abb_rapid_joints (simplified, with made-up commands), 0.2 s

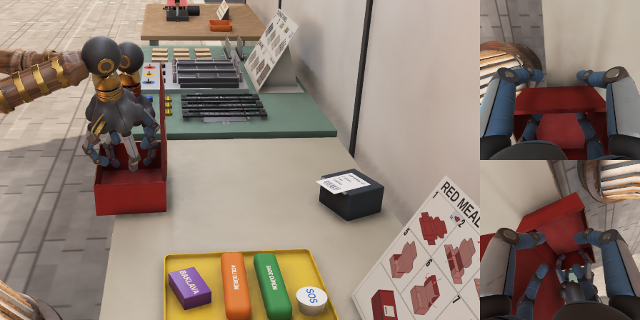R joints -16 -6 6 116 21 -99 -98, 503 -77 148, 10 37 -93, -40 87 30, 84, tips 0 -52 178, 50 0 178, 0 52 178, -52 0 178. L joints -18 -1 3 99 -3 -99 -122, 515 141 49, 0 6 -100, 72 69 4, 102, tips 0 57 179, 58 0 179, 0 -64 179, -55 0 179. Torso joints 563. Base. Camera 584 -1380 705, 14 90 -41, 99 -14 3
T_ROB_R: MoveAbsJ [-15.5,-6.0,6.1,115.6,21.0,-99.1,-98.0], v10, fine, tool0;
T_ROB_R: g_MoveTo 83.9;
T_ROB_R: Set_thumb [0.0,-51.6,178.3];
T_ROB_R: Set_index [50.1,0.1,178.1];
T_ROB_R: Set_middle [0.0,52.0,178.0];
T_ROB_R: Set_ring [-51.8,0.3,178.1];
T_ROB_L: MoveAbsJ [-18.4,-0.9,3.2,99.3,-3.4,-99.2,-121.6], v10, fine, tool0;
T_ROB_L: g_MoveTo 101.8;
T_ROB_L: Set_thumb [0.0,57.2,178.7];
T_ROB_L: Set_index [57.5,0.1,178.6];
T_ROB_L: Set_middle [-0.3,-64.2,179.5];
T_ROB_L: Set_ring [-54.5,-0.4,178.9];
Set_torso [562.6];
Set_base [0.0,0.0,0.0];

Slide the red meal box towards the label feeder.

T_ROB_R: MoveAbsJ [-17.5,-5.3,3.6,116.3,12.8,-101.1,-87.8], v50, fine, tool0;
T_ROB_R: g_MoveTo 80.5;
T_ROB_R: Set_thumb [0.0,-50.6,178.3];
T_ROB_R: Set_index [49.7,0.1,178.0];
T_ROB_R: Set_middle [0.0,50.3,177.9];
T_ROB_R: Set_ring [-50.1,0.3,178.0];
T_ROB_L: MoveAbsJ [-18.0,-1.1,3.5,100.2,-1.1,-99.5,-120.8], v50, fine, tool0;
T_ROB_L: g_MoveTo 91.8;
T_ROB_L: Set_thumb [0.0,52.1,178.7];
T_ROB_L: Set_index [52.5,0.2,178.7];
T_ROB_L: Set_middle [0.0,-59.5,178.6];
T_ROB_L: Set_ring [-55.0,-0.2,179.0];
Set_base [0.1,-0.1,0.0];
